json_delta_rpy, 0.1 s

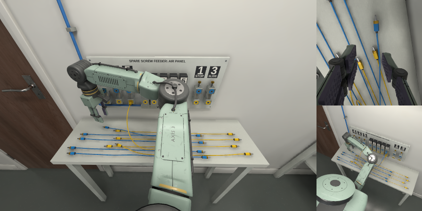R 699 292 139, 6 -1 -100, 94 -34 6, 40. Base. Head 0 38. Camera 242 0 560, 79 0 -61, 0 -100 0

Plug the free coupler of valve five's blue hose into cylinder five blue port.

{"arm": {"position": {"x": 8.5, "y": 6.5, "z": -17.5}, "rotation": {"roll": 0.4, "pitch": 0.0, "yaw": 2.3}}}
